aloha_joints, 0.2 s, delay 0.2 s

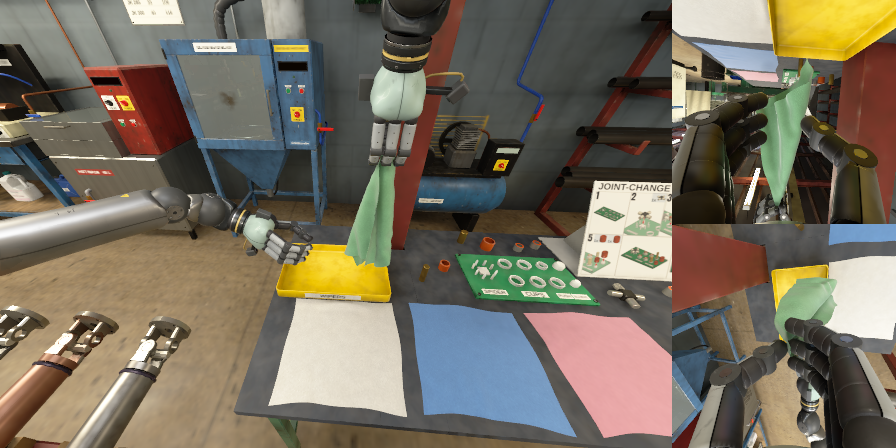R joints 153 6 -123 79 -72 50 -23, 562 -41 409, 29 1 -96, -96 -2 -29, 0, tips 0 -5 142, 23 10 147, 0 11 146, -23 10 147. L joints 100 63 -107 104 -24 44 -23, 549 131 176, 3 -91 -42, 100 3 1, 34, tips 0 27 145, 23 -25 146, 0 -25 146, -23 -25 147. Torso joints 653. Base. Head 6 37. Camera 141 10 562, 79 8 -61, 10 -100 0
[1.749, 1.106, -1.874, 1.807, -0.411, 0.769, -0.397, 0.27, 0.000, 0.027, 0.145, 0.023, -0.025, 0.146, 0.000, -0.025, 0.146, -0.023, -0.025, 0.147, 2.670, 0.097, -2.142, 1.384, -1.265, 0.868, -0.399, 0.00, 0.000, -0.005, 0.142, 0.023, 0.010, 0.147, 0.000, 0.011, 0.146, -0.023, 0.010, 0.147, 0.653, 0.000, 0.000, 0.000, 0.098, 0.650]

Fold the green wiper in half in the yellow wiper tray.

[1.749, 1.106, -1.874, 1.807, -0.411, 0.769, -0.397, 0.27, 0.000, 0.027, 0.145, 0.023, -0.025, 0.146, 0.000, -0.024, 0.146, -0.023, -0.026, 0.147, 2.670, 0.097, -2.142, 1.385, -1.265, 0.868, -0.399, 0.00, 0.000, -0.001, 0.140, 0.023, 0.010, 0.147, 0.000, 0.003, 0.143, -0.023, 0.010, 0.147, 0.653, 0.000, 0.000, 0.000, 0.098, 0.651]
